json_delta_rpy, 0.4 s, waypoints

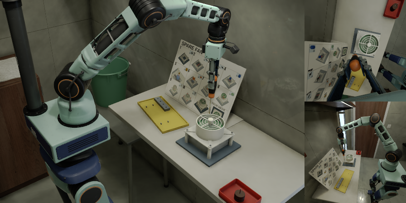R 570 -155 261, 0 -1 -100, -88 -47 1, 29. Base. Camera -381 -992 955, 51 67 -54, 80 -61 0

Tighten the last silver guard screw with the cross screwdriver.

{"arm": {"position": {"x": -1.1, "y": -0.5, "z": -0.1}, "rotation": {"roll": 0.0, "pitch": -0.2, "yaw": 52.7}, "grip": 0.01}, "base": {"forward": -0.2, "left": 0.1, "turn_left": 0.0}}
